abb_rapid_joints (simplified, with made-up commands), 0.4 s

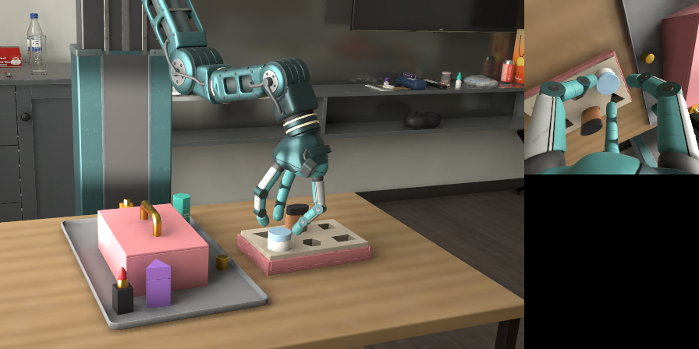R joints -17 34 69 4 -74 153, 583 131 86, -5 -25 -97, -75 -63 20, 50, tips 0 -33 153, 29 17 152, -29 17 152. Torso joints 687. Base. Camera 1623 -352 514, -88 38 -29, 38 92 5
MoveAbsJ [-17.3,34.1,69.0,4.4,-73.9,153.2], v10, fine, tool0;
g_MoveTo 50.1;
Set_thumb [0.0,-33.2,152.9];
Set_index [28.7,16.5,152.2];
Set_middle [-29.3,16.9,152.2];
Set_torso [687.0];
Set_base [0.0,0.0,0.0];

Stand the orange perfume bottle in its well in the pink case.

MoveAbsJ [-13.7,24.3,91.5,2.6,-83.3,159.3], v300, fine, tool0;
g_MoveTo 45.1;
Set_thumb [0.0,-30.2,151.4];
Set_index [26.7,15.0,151.7];
Set_middle [-26.8,15.4,151.7];
Set_base [-0.2,0.0,0.0];
